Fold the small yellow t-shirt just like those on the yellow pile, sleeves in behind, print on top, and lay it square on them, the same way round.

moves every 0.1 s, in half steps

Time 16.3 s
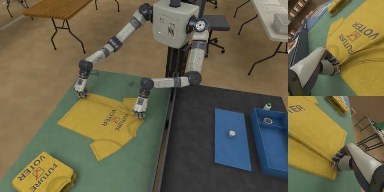C545 R392738483500600500460500408002t515537626i521555626m504553626r487547622l472552610e440689577 L489738441500600500540500592002t516464626i521447626m504448627r487451622l472450610e578702489

Rt500506498i500492498m500494499 Lt501479493i499512496m500506497
Ri499493498m500496499 Lt504462482i497520491m501511493
Rt501523492i498488496m501493497 Lt506451471i496526486m502515491
Rt504539482i497481491m501490494 Lt506452472
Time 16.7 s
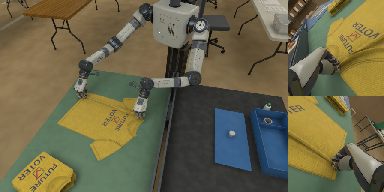C545 R392738483500600500460500408000t515537626i521552626m504551626r488547622l472549610e440689577 L489738441500600500540500592000t516463626i522449626m504448627r488453622l472451610e578702489

Rt506549473i497475487m501487492
Lm503514492
hold
hold
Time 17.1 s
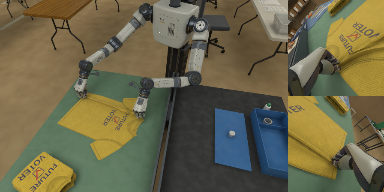C545 R392738483500600500460500408000t516541625i522552626m506552626r488547622l472549610e440689577 L489739441500600500540500592000t516462626i522448626m504449626r488453622l472451610e578702489

Rm499485492 Li496528486m501515492
hold
hold
hold
